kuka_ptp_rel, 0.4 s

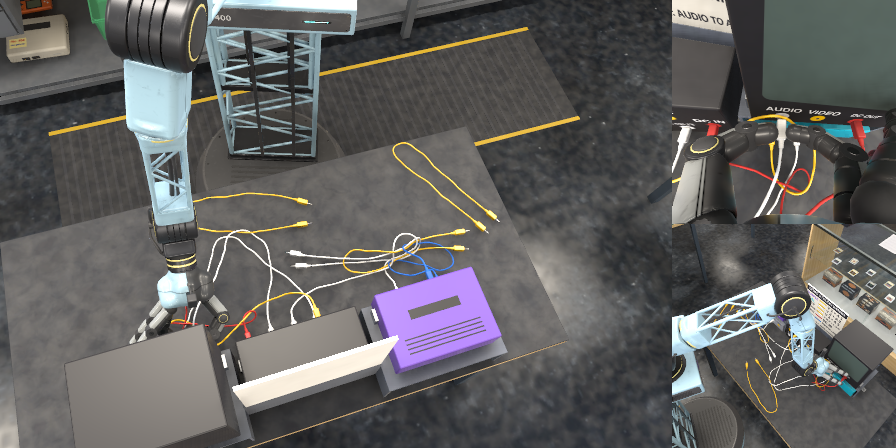R joints 9 62 -5 110 -26 -43 89, 831 -97 131, 75 11 -66, 27 -95 15, 8, tips 0 -19 158, 30 126 155, 0 12 160, -30 126 155. Torso joints 765. Base. Camera 1095 138 1374, -41 5 -91, 0 100 6

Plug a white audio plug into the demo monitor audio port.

PTP_REL {A1 1.19, A2 1.75, A3 -0.14, A4 2.34, A5 1.34, A6 -7.81, A7 -2.22}
GRIP(12.7)
SET_thumb({thumb_x 0.0, thumb_y -3.4, thumb_z 0.1})
SET_middle({middle_x 0.0, middle_y 3.3, middle_z -0.5})
